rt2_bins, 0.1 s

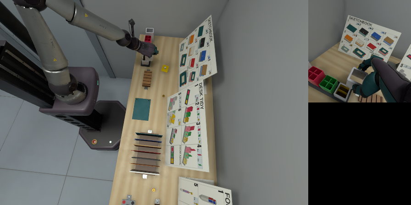R 453 303 163, 3 37 -93, 100 -8 0, 44, tips 16 19 124, 23 78 126, 6 78 125, -10 43 56, -22 42 51. Base. Camera 481 -316 881, 1 36 -93, 100 1 1

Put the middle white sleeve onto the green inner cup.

0 125 146 127 128 128 126 178 128 128 128 128 128 128 128 128 128 128 128 128 128 128 128 128 128 128
